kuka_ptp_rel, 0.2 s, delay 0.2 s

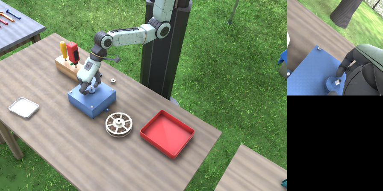R joints 41 -2 105 10 -67 -17, 478 -272 80, 0 0 -100, 91 -42 0, 21, tips 22 28 129, 23 84 131, 8 53 80, -13 51 71. Torso joints 783. Camera 1288 113 1021, -67 -10 -74, -22 97 7

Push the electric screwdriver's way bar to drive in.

PTP_REL {A1 0.11, A2 0.32, A3 2.25, A4 -0.09, A5 -2.56, A6 0.37}
GRIP(26.6)
SET_middle({middle_x 0.0, middle_y 0.2, middle_z 1.4})
SET_ring({ring_x 0.0, ring_y -1.5, ring_z 2.8})
